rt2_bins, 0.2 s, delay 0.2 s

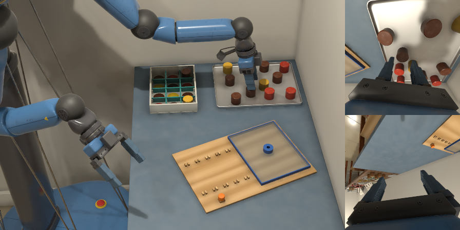R 404 -290 225, 72 -26 -64, 35 94 0, 94. L 661 334 64, 21 0 -98, 1 100 0, 45. Base. Camera 798 -1248 1358, -20 71 -68, 97 23 -4

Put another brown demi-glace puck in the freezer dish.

0 128 128 128 128 128 128 0 126 127 119 128 128 130 141 128 128 128
